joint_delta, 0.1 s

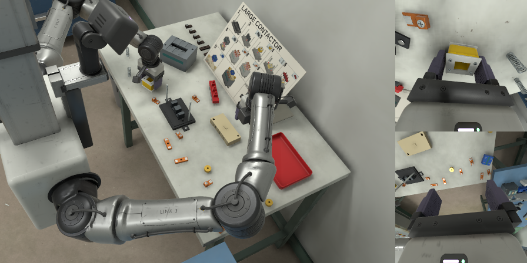R joints 114 34 -96 89 110 -98 56, 547 -168 303, 0 0 -100, 0 -100 0, 94. L joints 104 64 -123 114 88 -69 -106, 450 349 28, 0 0 -100, -42 91 0, 61. Torso joints 231. Base. Camera 40 -660 1188, 33 49 -81, 89 -45 9

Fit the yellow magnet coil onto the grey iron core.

L500500500500500500500483
